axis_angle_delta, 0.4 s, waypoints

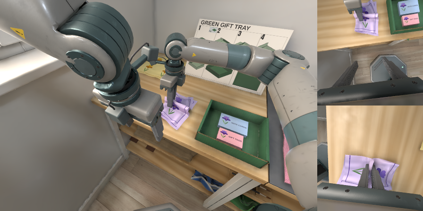R 563 -148 14, 0 0 -100, 76 -64 0, 10. L 359 -12 132, 18 -15 -97, -63 -78 0, 90. Base. Head -10 45. Camera 134 -15 447, 70 -12 -71, -17 -98 0

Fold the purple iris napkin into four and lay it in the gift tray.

right position: 0.1 -0.1 1.0; rotation: 0.65 0.76 0.06 0.1; gripper: 0.5
left position: 0.0 0.0 0.0
base: 0.0 0.0 0.0
